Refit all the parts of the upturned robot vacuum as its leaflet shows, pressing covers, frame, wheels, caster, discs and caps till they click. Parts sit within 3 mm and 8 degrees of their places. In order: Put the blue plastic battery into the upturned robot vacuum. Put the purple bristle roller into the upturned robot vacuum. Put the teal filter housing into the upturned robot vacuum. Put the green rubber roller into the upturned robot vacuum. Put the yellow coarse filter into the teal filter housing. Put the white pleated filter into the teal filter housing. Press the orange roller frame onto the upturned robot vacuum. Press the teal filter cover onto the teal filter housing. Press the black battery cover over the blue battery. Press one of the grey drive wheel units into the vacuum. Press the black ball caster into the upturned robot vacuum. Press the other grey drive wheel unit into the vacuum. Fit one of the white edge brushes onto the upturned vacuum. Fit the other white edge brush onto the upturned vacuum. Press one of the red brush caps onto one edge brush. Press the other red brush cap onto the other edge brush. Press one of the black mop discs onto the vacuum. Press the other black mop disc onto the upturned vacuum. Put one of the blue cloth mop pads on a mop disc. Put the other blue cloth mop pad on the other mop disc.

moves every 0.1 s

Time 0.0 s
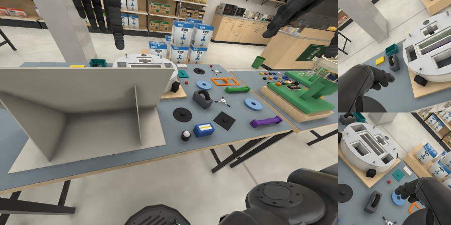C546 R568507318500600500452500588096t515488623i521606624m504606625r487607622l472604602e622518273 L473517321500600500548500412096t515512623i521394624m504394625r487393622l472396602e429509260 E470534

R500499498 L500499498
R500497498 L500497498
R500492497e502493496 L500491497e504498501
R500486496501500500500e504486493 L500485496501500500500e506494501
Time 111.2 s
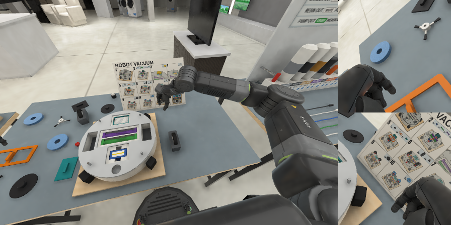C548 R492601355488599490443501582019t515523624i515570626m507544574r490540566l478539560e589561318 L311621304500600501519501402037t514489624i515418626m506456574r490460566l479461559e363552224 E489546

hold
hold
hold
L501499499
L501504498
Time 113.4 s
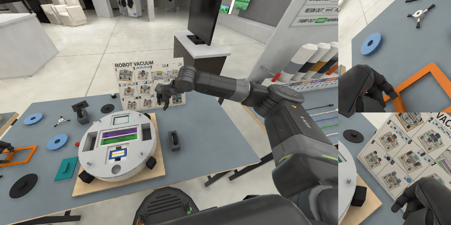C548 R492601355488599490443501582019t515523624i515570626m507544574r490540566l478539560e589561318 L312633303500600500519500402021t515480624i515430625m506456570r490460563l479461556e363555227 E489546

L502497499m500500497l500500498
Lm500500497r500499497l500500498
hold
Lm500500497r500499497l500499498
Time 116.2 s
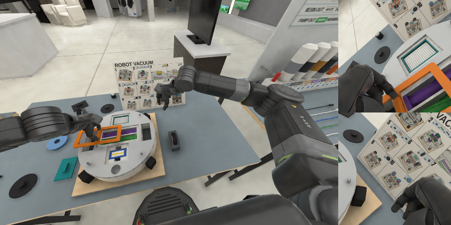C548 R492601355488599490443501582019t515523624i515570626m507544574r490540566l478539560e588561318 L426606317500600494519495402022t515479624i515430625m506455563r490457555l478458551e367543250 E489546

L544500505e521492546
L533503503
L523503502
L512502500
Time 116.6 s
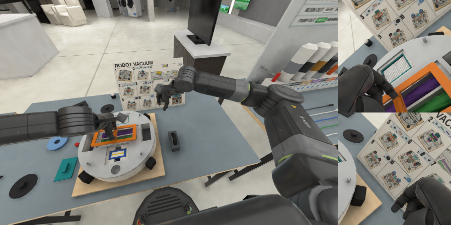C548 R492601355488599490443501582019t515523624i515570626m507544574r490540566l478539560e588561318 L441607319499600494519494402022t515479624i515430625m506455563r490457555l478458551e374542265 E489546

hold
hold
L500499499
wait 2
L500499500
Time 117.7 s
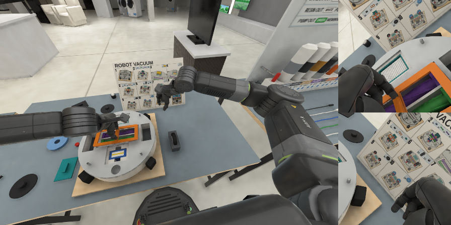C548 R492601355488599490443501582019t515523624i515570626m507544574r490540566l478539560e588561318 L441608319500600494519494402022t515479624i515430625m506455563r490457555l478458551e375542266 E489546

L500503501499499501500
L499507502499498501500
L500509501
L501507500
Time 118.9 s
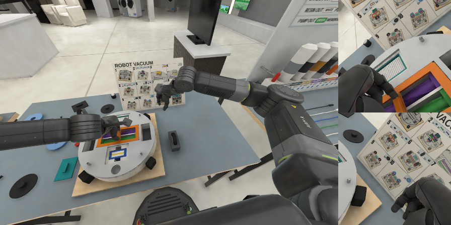C548 R492601355488599490443501582019t515523624i515570626m507544574r490540566l478539560e588561318 L441613321499600499521499402022t515480624i515431625m506455563r490457555l478458551e375546268 E489546

hold
L500503498
L500501498
L500498498
hold
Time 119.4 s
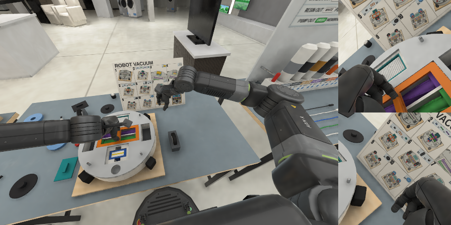C548 R492601355488599490443501582019t515523624i515570626m507544574r490540566l478539560e588561318 L441613321499600499521499402022t515480624i515430625m506455563r490457555l478458551e375546268 E489546

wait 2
Lt501491499i501509499
Lt500501500i500501500
L500499499i500499500
L500498499t500499500i500501500
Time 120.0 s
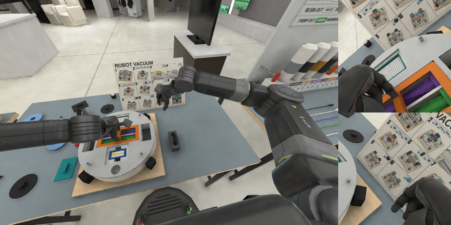C548 R492601355488599490443501582019t515523624i515570626m507544574r490540566l478539560e588561318 L441613321499600499521499402024t515481624i515428625m506455563r490457555l478458551e375546267 E489546

L500489499t500500499i500501500e500493499
R500499499 L497480499t500501500i500500499e497487494
L483482500t500507500i500493499m500501502r500501502l500501501e491491482
L467490500t500508501i500490500m500501506r500502504l500501503e481498466
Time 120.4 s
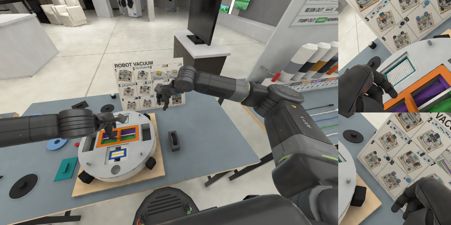C548 R492601355488599490443501582019t515523624i515570626m507544574r490540566l478539560e588561318 L437607321499600499521499402029t515484624i515425625m506456564r490457557l478459551e373543264 E489546

L452498497t500506500m500502507r500504505l501502506e476505452
L445500493501501499500i500496500m500501507r500502506l500500504e477508442
L444502486m500500505r500501503l500500502e480508437
L445501480r500500502l500500502
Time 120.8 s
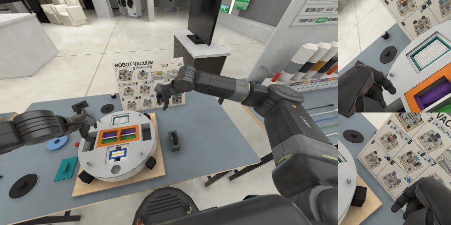C548 R492601354488599490443501582019t515523624i515570626m507544574r490540566l478539560e588561318 L414607317500600499520499402035t515488624i515419625m506457573r490460562l478460556e365545241 E489546

L450503473m500499502r500500502
L454506467
L460513463500501500500r500500502l501500502
L465519461r500500502
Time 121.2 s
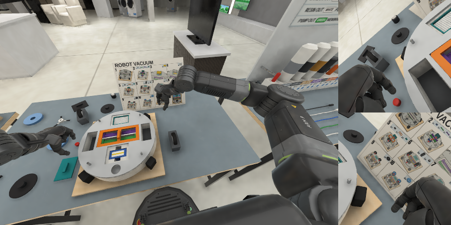C548 R492601355488599490443501582019t515523624i515570626m507544574r490540566l478539560e588561318 L395612304500600500519500402036t515489624i515419625m506456574r490460565l479460558e363551213 E489546

L474521464
L480519468l500501501
L487516475
L491514482500500500500
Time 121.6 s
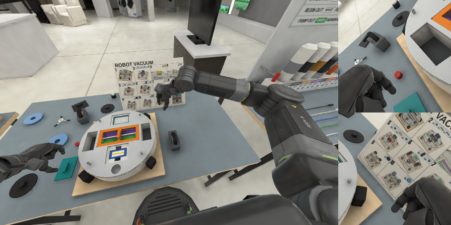C548 R492601355488599490443501582019t515523624i515570626m507544574r490540566l478539560e588561318 L387620292500600500519500402036t515489624i515419625m506456574r490460566l479461560e367555196 E489546

L496508491e506505488
L499502497e502504495
hold
hold
hold
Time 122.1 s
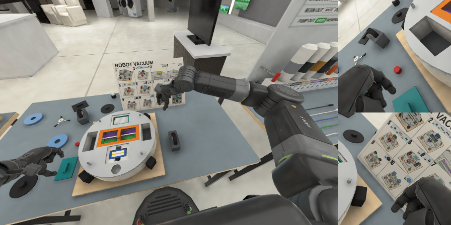C548 R492601355488599490443501582019t515523624i515570626m507544574r490540566l478539560e588561318 L386621290500600500519500402036t515489624i515419625m506456574r490460566l479461560e368556192 E489546

hold
hold
L502499501
hold
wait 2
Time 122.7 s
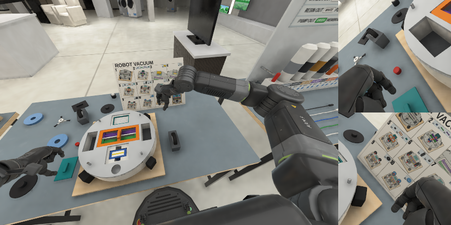C548 R492601355488599490443501582019t515523624i515570626m507544574r490540566l478539560e588561318 L386621290500600500519500402036t515489624i515419625m506456574r490460566l479461560e368556193 E489546

L499509500
L497518501500501501500
L498521501
L500518500t500497500i500503500
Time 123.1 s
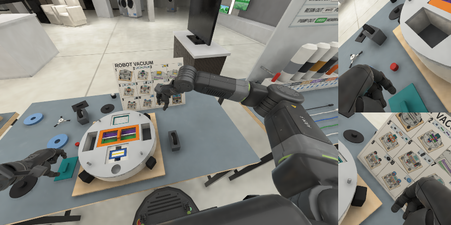C548 R492601355488599490443501582019t515523624i515570626m507544574r490540566l478539560e588561318 L385628291500600500518500402036t515489624i515419625m506456574r490460566l479461560e367555195 E489546

L501514500t500495500i500505500
L501510500i500505500
L501505500t500495500i500505500
L501502500i500504500
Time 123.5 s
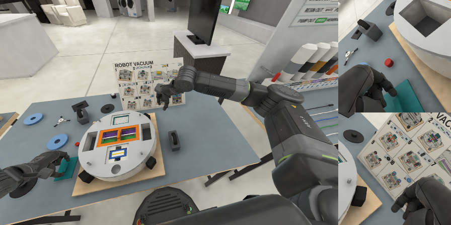C548 R492601355488599490443501582019t515523624i515570626m507544574r490540566l478539560e588561318 L385632291500600500518500402028t515484624i515424625m506456574r490460566l479461560e367555197 E489546

Lt500496500i500504500
Lt500497500i500504500
Lt500496500i500504500
Lt500501500i500499500
Lt500495499i500505499m500500499r500499499l500500499
Lt501488498i501512498m500500497r500500497l501500497
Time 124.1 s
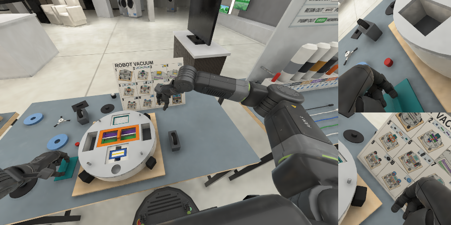C548 R492601355488599490443501582019t515523624i515570626m507544574r490540566l478539560e588561318 L385633291500600500518500402024t515481624i515428625m506456574r490460566l478461560e366555197 E489546

L501497500t501483497i502516496
L501489500m500500497r500500497l501499497
L502478500t501483497i502517496m500500497r500500497l501499497
L505467504500503500500m500500497r500500497
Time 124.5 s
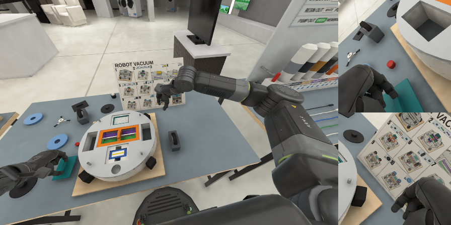C548 R492601355488599490443501582019t515523624i515570626m507544574r490540566l478539560e588561318 L385629291500600500518500402021t515479624i516430625m506456570r490460562l479460556e367555196 E489546

L509458508500507500500i501516496m500500497r500500497l500500498
L514452513500511500500m500500497r500500497l500500498
L518452518500515499500
L524467525499521499500t501483496m500500497r499499498l500499498
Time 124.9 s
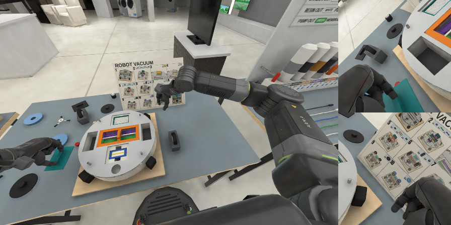C548 R492601355488599490443501582019t515523624i515570626m507544574r490540566l478539560e588561318 L390610296500600500503500400021t515479624i514430625m506456566r491460558l479460553e366554197 E489546

L529485531499525499500
L531495533499526500500
L532497533499527500500i503516496m500499498r500499499l500499499
L532497533500527499500
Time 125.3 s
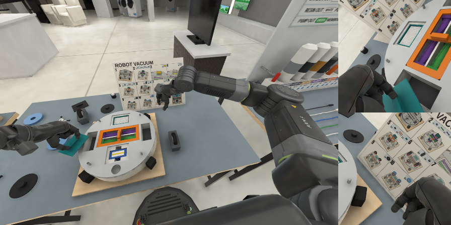C548 R492601355488599490443501582019t515523624i515570626m507544574r490540566l478539560e588561318 L403606309500600498466498406021t515479624i515429625m506456564r490459557l478459552e363551216 E489546

L532497532500526499500
L532497532500526500500r500498499e502490552
L532497532499527500500
L531496532499527500500
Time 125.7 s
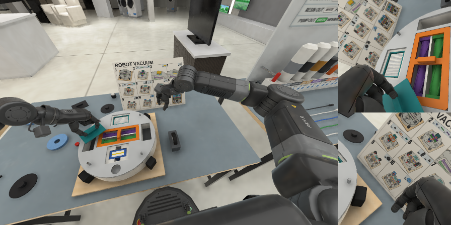C548 R492601355488599490443501582019t515523624i515570626m507544574r490540566l478539560e588561318 L416605322500600497433498426021t515479624i515429625m506455562r490457556l478458551e364547239 E489546

L531497531500526500500
L531498531500526500500
L530498530500526500500
L528500527500524500500
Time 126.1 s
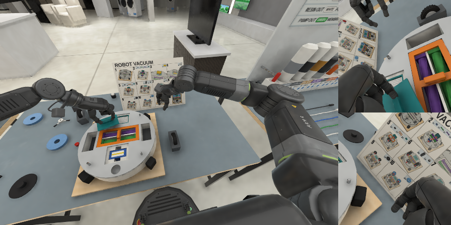C548 R492601354488599490443501582019t515523624i515570626m507544574r490540566l478539560e588561318 L429605336499600496410497457021t515479624i515429625m506455562r490457556l478458551e372548261 E489546

L524502523500520500500e525504541
L519505517500514500500e521503531
L513506512500510500500
L506504505
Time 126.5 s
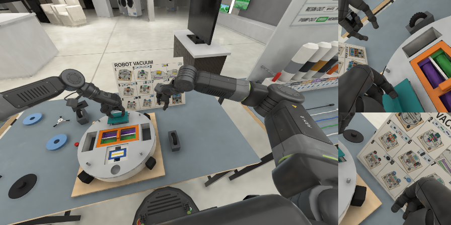C548 R492601354488599490443501582019t515523624i515570626m507544574r490540566l478539560e588561317 L437607343498600495402497479021t515479624i515429625m506455562r490457556l478458551e381549274 E489546

L502501501501502500500
hold
hold
hold
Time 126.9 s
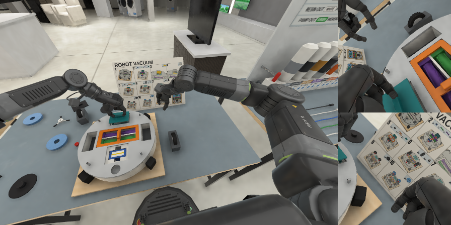C548 R492601354488599490443501583019t515523624i515570626m507544574r490540566l478539560e588561318 L437607344498600496402497481021t515479624i515429625m506455562r490457556l478458551e381550275 E489546

hold
L500499498
L499499498
hold
hold
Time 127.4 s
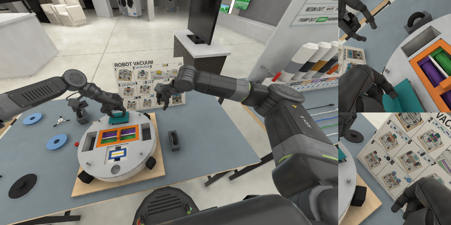C548 R492601354488599490443501582019t515523624i515570626m507544574r490540566l478539560e588561318 L437608344498600496402497480021t515479624i515429625m506455562r490457556l478458551e381550275 E489546

L501498499499500501500
hold
L501501499
L501505499499500500500
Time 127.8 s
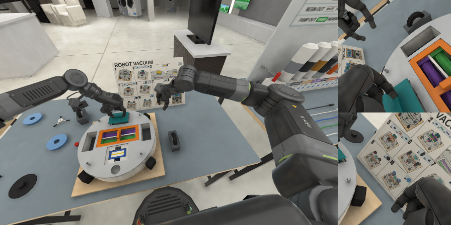C548 R492601354488599490443501582019t515523624i515570626m507544574r490540566l478539560e588561318 L437608344497600495402496480021t515479624i515429625m506455562r490457556l478458551e381550275 E489546

L501507499
L501507499
L501504500
L501501501
